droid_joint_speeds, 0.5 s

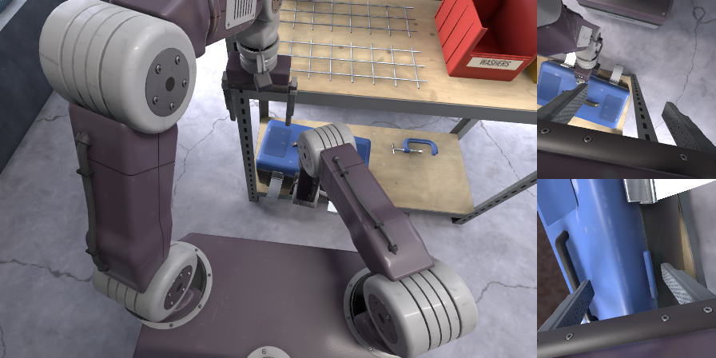R joints -25 89 93 -148 46 91, 521 -80 258, 69 -10 -72, -71 10 -70, 100. L joints -18 20 92 0 68 18, 418 73 659, 0 0 -100, 0 100 0, 110. Torso joints 259. Camera 6 8 1152, 47 5 -88, 12 -99 0

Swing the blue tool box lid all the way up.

[0.04, -0.05, -0.02, 0.00, -0.06, -0.06, 0.09, 0.00, 0.00, 0.00, 0.00, 0.00, 0.00, 0.00, 0.000]
